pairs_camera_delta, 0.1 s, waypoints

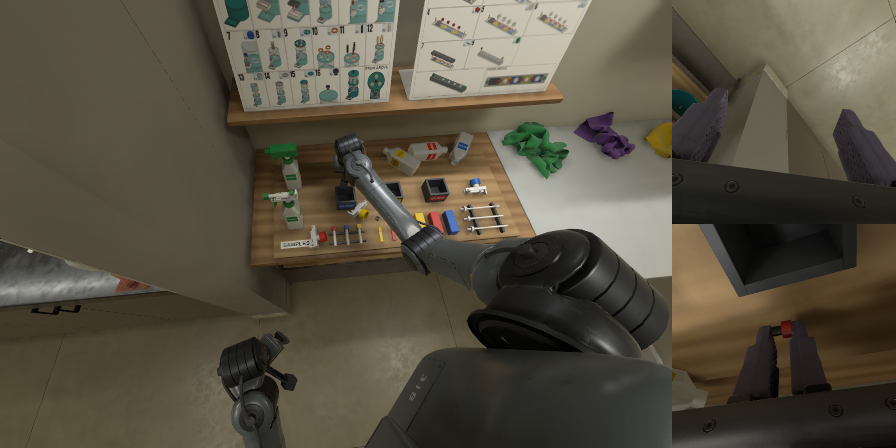R 47 -188 927, 5 16 99, -100 2 5, 16. L -173 348 651, 0 43 90, -64 69 -33, 94. Base. Head -50 65. Camera 1675, 0 -43 -90

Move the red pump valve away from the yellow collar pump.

R: position x=-44 y=+4 z=-16 rotation rx=+3.0 ry=-3.9 rz=-31.4 grip=-16 | L: position x=+0 y=+0 z=+0 | base forward=+0 left=+0 turn_left=+0.0 | head pan=+0.3 tilt=+0.0
